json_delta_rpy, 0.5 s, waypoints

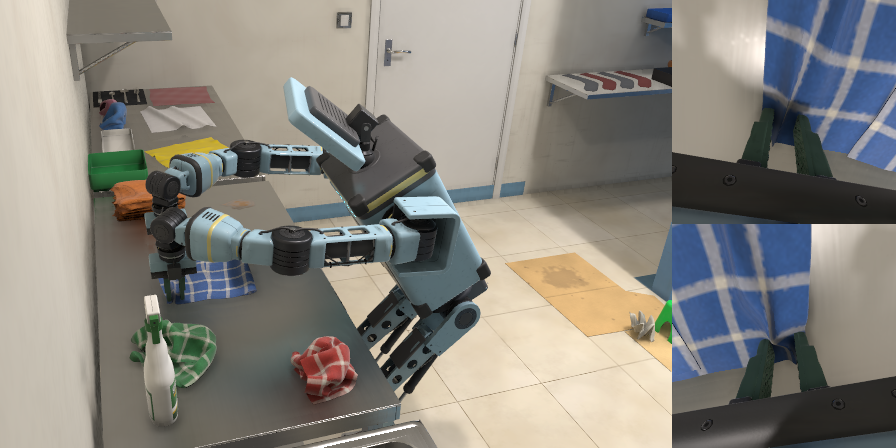R 660 -124 914, 0 -1 -100, 100 3 0, 22. L 665 107 914, 0 -5 -100, -100 -1 0, 22. Base. Camera 736 1601 1887, -28 -84 -46, -95 30 3

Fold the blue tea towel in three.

{"right": {"position": {"x": 1.5, "y": -0.3, "z": -5.0}, "rotation": {"roll": -0.3, "pitch": 0.4, "yaw": 0.0}, "grip": 0.11}, "left": {"position": {"x": 0.8, "y": 0.5, "z": -4.0}, "rotation": {"roll": 0.0, "pitch": 0.1, "yaw": 0.0}, "grip": 0.12}, "base": {"forward": -0.1, "left": -0.2, "turn_left": 0.0}}
